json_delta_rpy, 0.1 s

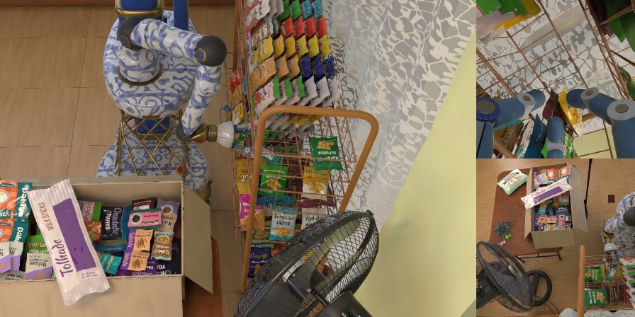R 320 410 83, 0 99 -14, 87 7 49, 26, tips 0 -21 146, 18 11 147, -19 10 146. Camera 1601 196 1638, -61 7 -79, 6 100 4

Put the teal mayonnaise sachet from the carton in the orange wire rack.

{"arm": {"position": {"x": 0.3, "y": -17.1, "z": 4.7}, "rotation": {"roll": -0.8, "pitch": 0.4, "yaw": 0.6}}}
